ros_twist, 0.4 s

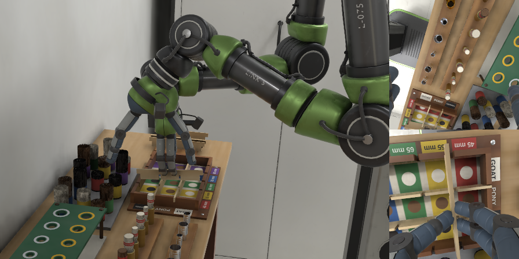R 370 -109 74, -9 11 -99, 3 99 11, 0, tips 0 -8 145, 12 7 146, -12 7 146. L 360 162 222, 0 0 -100, 96 26 0, 126, tips 0 75 145, 12 -74 147, -12 -74 147. Base. Camera 160 1187 675, 11 -93 -36, -99 -14 5

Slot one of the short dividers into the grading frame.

right_twist: {linear: {x: -0.001, y: 0.002, z: -0.012}, angular: {x: 0.01, y: 0.00, z: 0.00}}
right_gripper: {position: 0.000}
right_thumb: {thumb_x: 0.000, thumb_y: 0.000, thumb_z: 0.000}
right_index: {index_x: 0.000, index_y: 0.000, index_z: 0.000}
right_middle: {middle_x: 0.000, middle_y: 0.000, middle_z: 0.000}
left_twist: {linear: {x: 0.000, y: 0.000, z: 0.000}, angular: {x: 0.00, y: 0.00, z: 0.00}}
left_gripper: {position: 0.126}
left_thumb: {thumb_x: 0.000, thumb_y: 0.000, thumb_z: 0.000}
left_index: {index_x: 0.000, index_y: 0.000, index_z: 0.000}
left_middle: {middle_x: 0.000, middle_y: 0.000, middle_z: 0.000}
cmd_vel: {linear: {x: 0.000, y: 0.000}, angular: {z: 0.000}}
